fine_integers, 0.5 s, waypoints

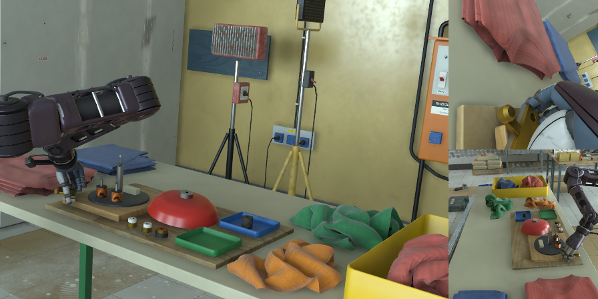R 454 69 36, 18 -14 -97, 74 67 4, 81, tips 12 -11 103, 18 83 105, 3 83 105, -10 78 102, -23 79 90. Base. Camera -644 -1061 505, 84 51 -20, 53 -84 7
45423,6919,3622,11830,26667,-773,8060,1224,-1121,10281,1756,8295,10539,327,8280,10548,-1049,7803,10195,-2340,7881,9033,0,0,0

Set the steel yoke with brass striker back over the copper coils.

45587,6683,5027,11420,26858,-721,6588,1315,382,10633,1764,7269,10655,328,7743,10592,-1055,7857,10196,-2343,8020,9014,7,-2,0
